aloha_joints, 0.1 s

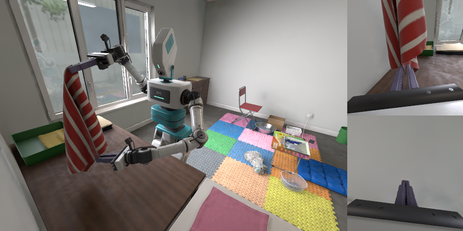R joints 143 10 -113 76 -105 54 -108, 661 -3 1389, 96 11 -26, 11 -99 0, 2. L joints 56 38 -60 72 -51 37 -71, 656 71 957, 44 -86 -26, -89 -46 0, 13. Torso joints 349. Base. Camera 884 720 1478, -72 -56 -41, -63 78 3
[0.981, 0.659, -1.048, 1.264, -0.890, 0.645, -1.244, 0.10, 2.491, 0.172, -1.965, 1.324, -1.840, 0.948, -1.879, 0.02, 0.349, 0.000, 0.000, 0.000]

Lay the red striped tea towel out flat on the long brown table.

[0.982, 0.658, -1.050, 1.266, -0.891, 0.643, -1.242, 0.08, 2.491, 0.172, -1.965, 1.324, -1.840, 0.948, -1.879, 0.04, 0.349, 0.000, 0.000, 0.000]
